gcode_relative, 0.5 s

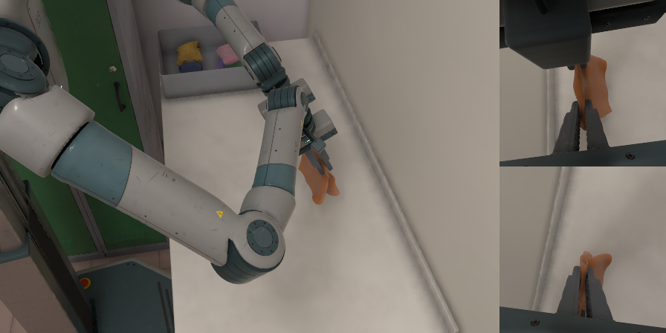R 663 -141 163, 43 4 -90, -90 -1 -43, 10. L 662 -57 165, 42 -27 -87, -90 -1 -44, 10. Base. Camera 258 -855 1029, 20 65 -73, 95 -30 -1

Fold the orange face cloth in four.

T1 G91 G1 X6.5 Y0.7 Z3.5 A0.3 B-6.0 C-0.1 S6.5
T2 G91 G1 X6.5 Y0.2 Z3.2 A-0.3 B-5.8 C-0.1 S5.3
